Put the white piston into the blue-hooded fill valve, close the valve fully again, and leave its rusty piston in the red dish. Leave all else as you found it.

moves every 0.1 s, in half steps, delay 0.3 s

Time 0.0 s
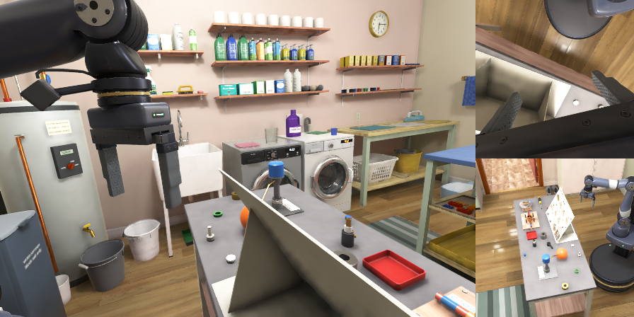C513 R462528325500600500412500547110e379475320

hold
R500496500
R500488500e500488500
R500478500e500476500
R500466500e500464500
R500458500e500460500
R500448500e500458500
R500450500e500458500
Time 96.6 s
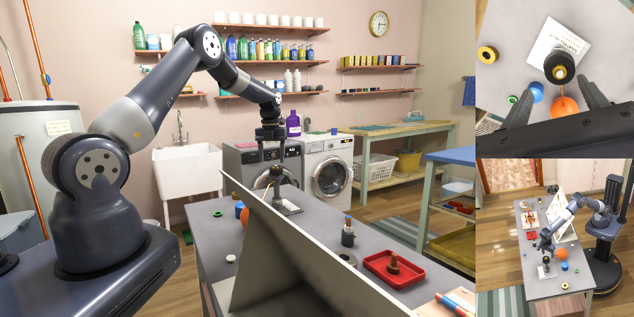C513 R526551459500600500594500466073e477462400

R433524477500462500500
R436536477500460500500
R446548481500462502500
R454558482500462502500
R466566485500462500500
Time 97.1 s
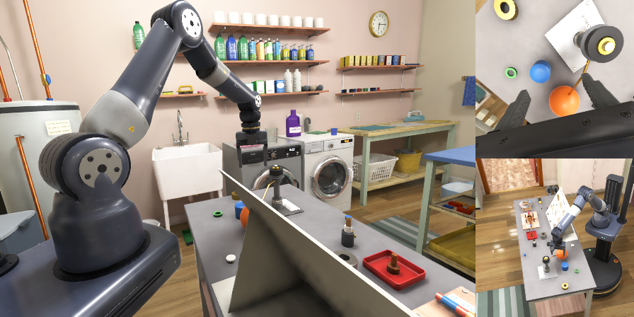C513 R508554453501600500600499501081e467451395

R475568491500462500500
R483566494500462500500
R489560494500462500500
R495548495500464500500
R497536495500466500500
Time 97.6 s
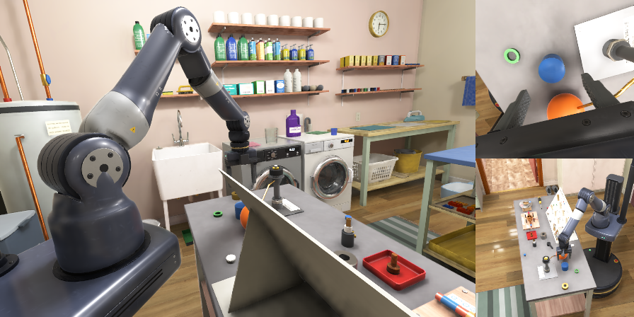C513 R498571450500600500593500537081e465453399

R498516498502478500500
R500504498
hold
hold
R500526498
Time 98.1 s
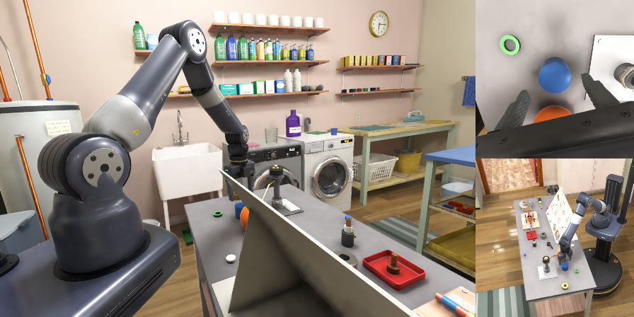C513 R497581450500600500579500561081e467459403

R498550498
R498554498
R500544498500500500500
R500538498
R500532498
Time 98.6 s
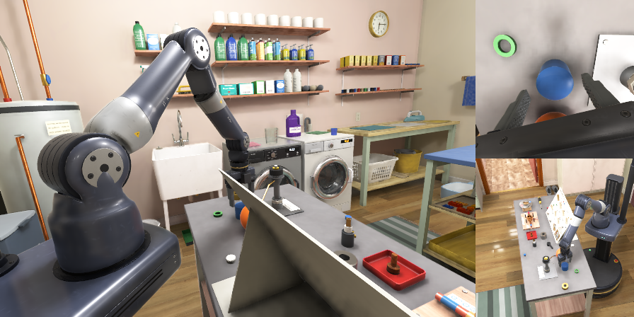C513 R497588449500600500579500561081e469462406

R500524498500500500500
R498516498
R500506498
hold
hold
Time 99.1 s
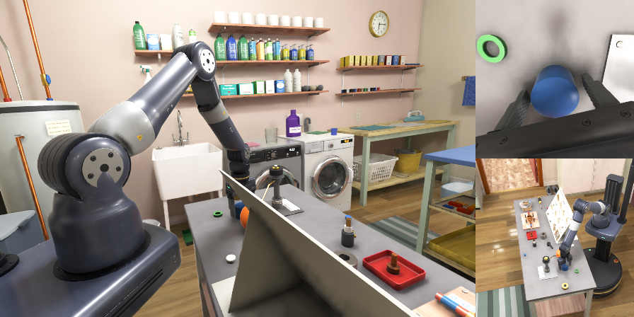C513 R497597449500600500579500561081e472469410

R498498498500500500460
R498498498500500500460
R498500498500500500460
R500500498500500500460
R500498500500500500460
R500498500500500500490
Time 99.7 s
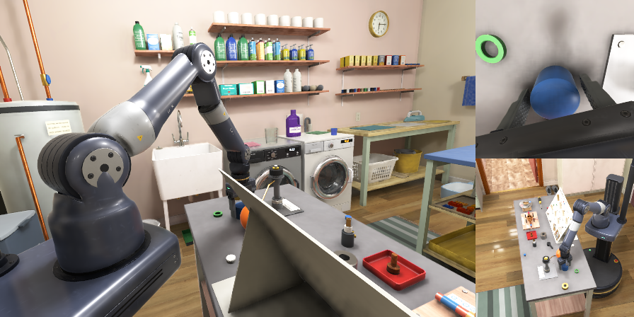C513 R497598449500600500579500561071e472469410

R498496498500500500490
R498478498500500500490
R500454498
R502434498502502500500
R504420501500504500500
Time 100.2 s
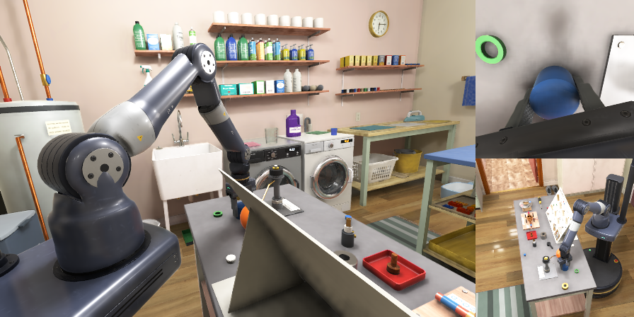C513 R497598449500600499579500561058e472469410

R506408501500506500500
R512398504500506500500
R520398505500506500500
R529402508500506500500
R541408512500506500500
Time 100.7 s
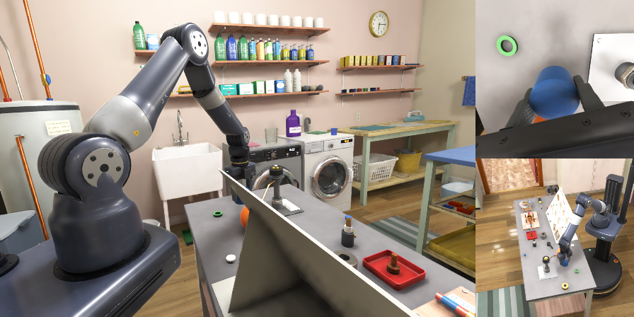C513 R497580450500600500581500559058e468458403

R552416517500506500500
R567430523500506500500
R579450525500506500500
R589472526500506500500
R589492526500506500500
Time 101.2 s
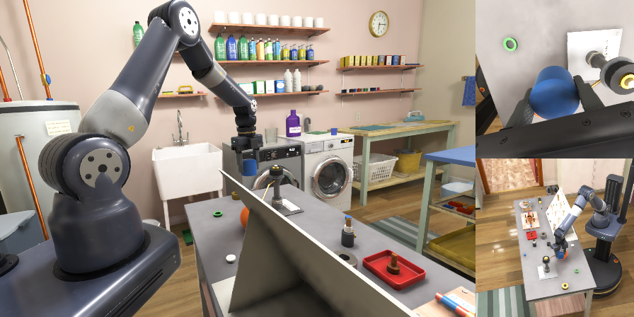C513 R507554453500600500584500554058e466450395

R574506522500504500500
R552512515500504500500
R525508507
R508502501500502498500
hold
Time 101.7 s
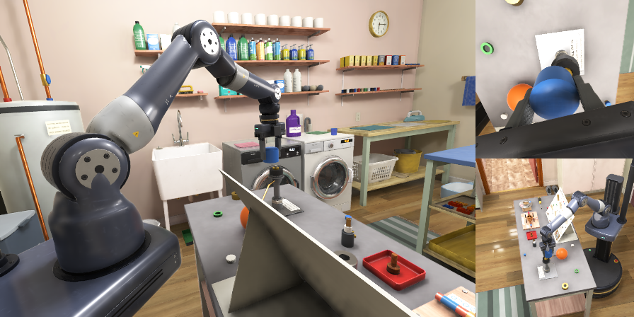C513 R528548460499600500587501550058e477462400

hold
R498506498
R498514498
R498528498
R498538498
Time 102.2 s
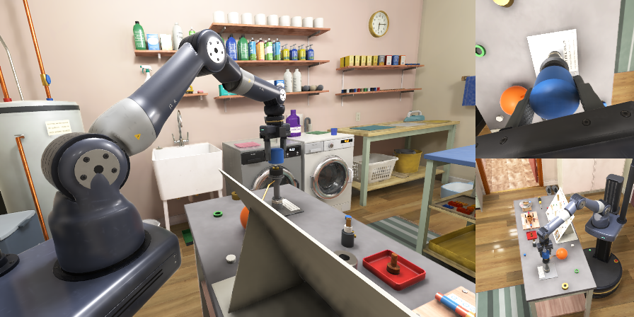C513 R532549461500600500588500548058e479465401

R498542498
R498540498
R498530498
R498524498
R498526498
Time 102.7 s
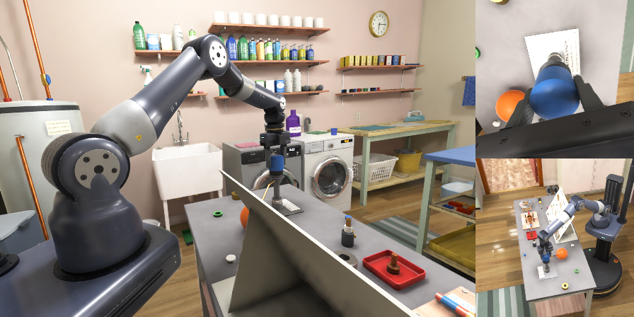C513 R532557461500600499588500548058e480468403

R498530498
R498532498
hold
hold
R498514498
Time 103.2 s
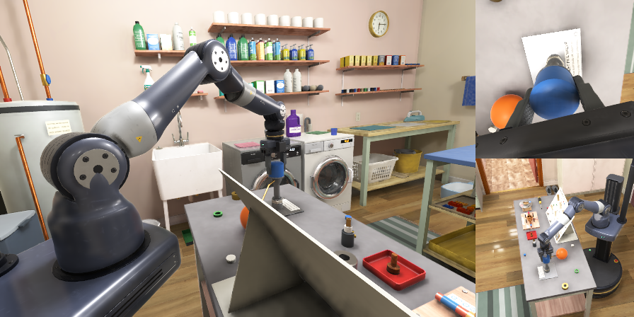C513 R532562461500600500588500548058e481470404

R498498498
R498496498
R498494498
hold
hold
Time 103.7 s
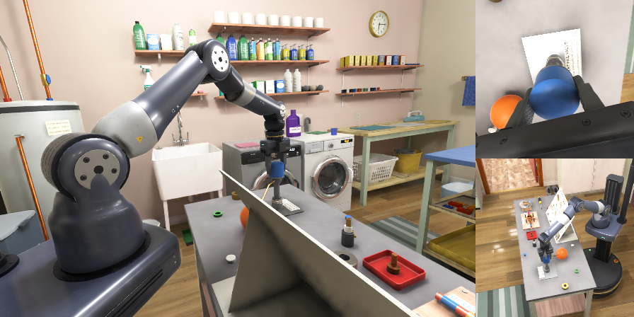C513 R532562461500600500588500548058e481470404

R498496498
R498498498502500500515
R498500498
R498500498500500500500
hold
R500496500
R500480498
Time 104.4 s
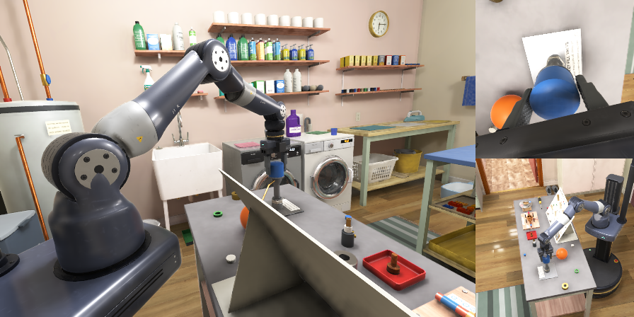C513 R532563461500600500588500548069e481470404

R500462498
R500444498
R496434497
R488436486
R475444472500500500537
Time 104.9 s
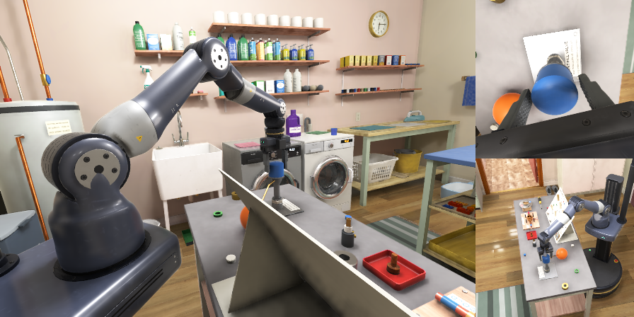C513 R532559461500600500588500548073e481468403

R465446459
R458448452
R454452449
R456458452
R465468461
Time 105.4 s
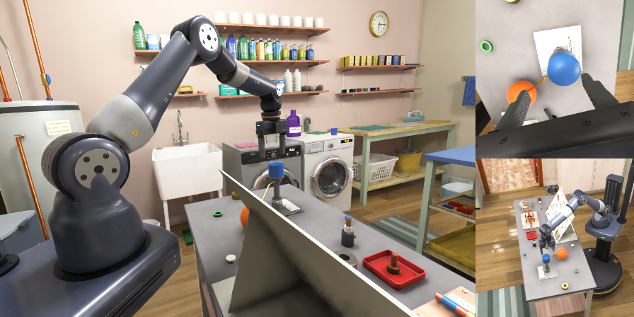C513 R527543456500600500588500548085e475457396

R476476470
R486488482
hold
hold
R500498500
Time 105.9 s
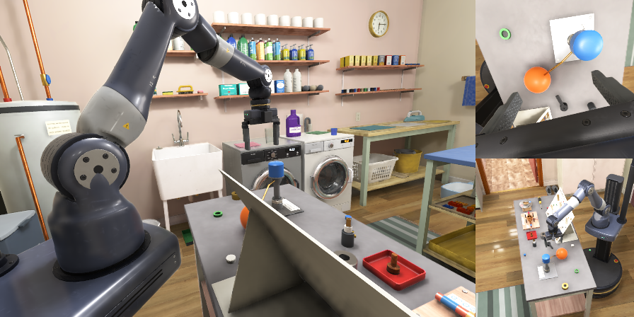C513 R517533445500600500588500548110e466445386

hold
hold
hold
hold
hold
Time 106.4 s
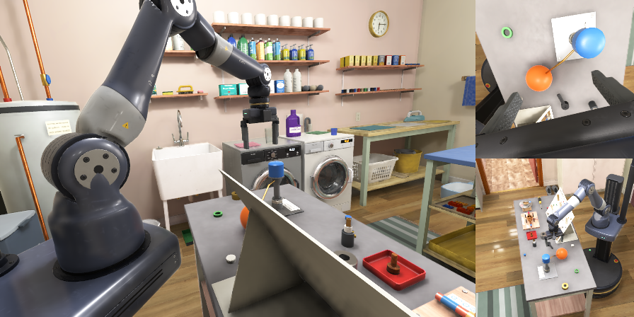C513 R517533444500600500588500548110e465444385

hold
hold
hold
hold
hold
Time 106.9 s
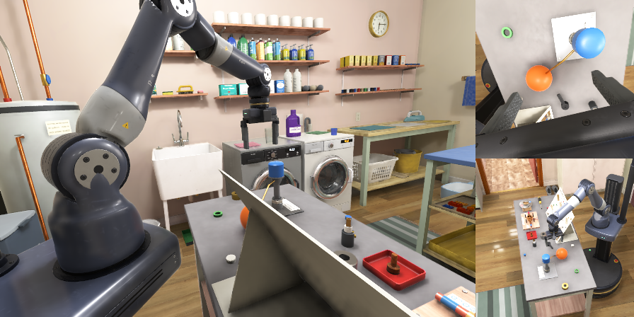C513 R517533445500600500588500548110e465444386

done
